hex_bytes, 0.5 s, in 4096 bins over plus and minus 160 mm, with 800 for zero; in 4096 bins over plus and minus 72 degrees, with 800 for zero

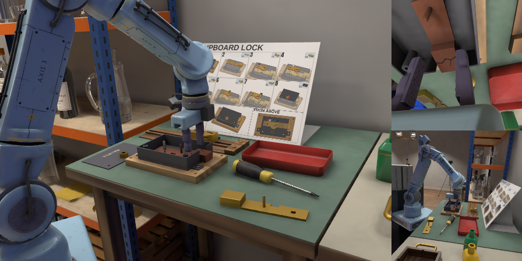R -13 311 842, 1 100 0, 58 0 81, 41. Base. Camera 375, -2 32 95, 100 7 0

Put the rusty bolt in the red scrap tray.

7F97E49438008008006CB800800800
